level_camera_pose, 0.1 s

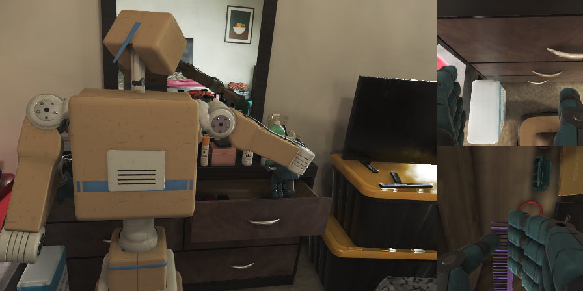R 381 724 1403, 0 100 2, -19 -1 98, 12, tips 0 -31 180, 43 7 183, 14 7 183, -14 7 183, -43 7 183. L -578 707 1174, -12 82 56, 98 1 20, 156, tips 0 97 180, 43 -93 183, 14 -93 183, -14 -93 183, -43 -93 183. Camera 868, 3 33 94, 100 -8 0
R595681601500600502481499598012t500500500i500500500m500500500r500500500l500500500 L355677544488582556598501520156t500500500i500500500m500500500r500500500l500500500

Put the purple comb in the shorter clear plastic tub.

R596668601499600501481499598000t500519493i500492496m500492496r500492496l500492496 L356677544
